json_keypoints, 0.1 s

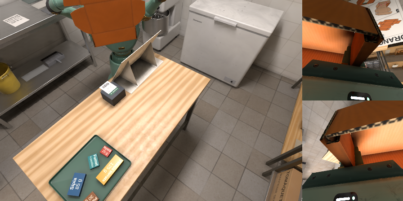R 576 -146 324, 37 1 -93, -13 99 -4, 13. L 541 103 329, 38 10 -92, -14 99 5, 13. Base. Camera 1521 37 911, -58 11 -81, 18 98 0
{"right": {"points": [532.2, -147.7, 435.2, 578.7, -162.2, 324.3, 574.3, -129.9, 323.0]}, "left": {"points": [496.1, 90.8, 439.3, 539.1, 119.1, 329.7, 543.8, 86.9, 328.1]}, "base": [0.0, 0.0, 0.000]}

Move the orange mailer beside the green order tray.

{"right": {"points": [531.4, -145.6, 435.1, 578.0, -159.0, 324.5, 574.5, -130.9, 323.2]}, "left": {"points": [495.8, 90.4, 440.2, 538.8, 116.3, 330.3, 542.9, 87.6, 328.9]}, "base": [8.2, -19.8, 0.031]}
